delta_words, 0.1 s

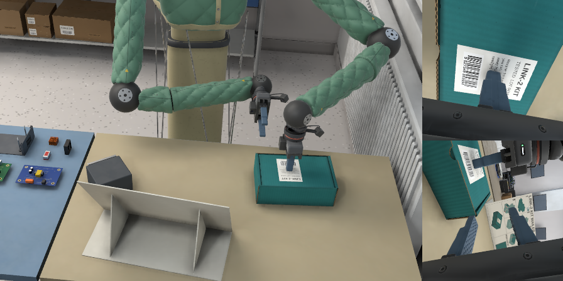R 231 1157 1504, 0 18 -98, 0 -98 -18, 50. L 312 1203 1354, 0 100 -8, -1 -8 -100, 0. Base. Camera 2147, 3 63 78, 100 -4 0

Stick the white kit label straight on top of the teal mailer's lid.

R left 37 up 10 away 10 tipaway 0 L down 6 tipaway 0 B500500500
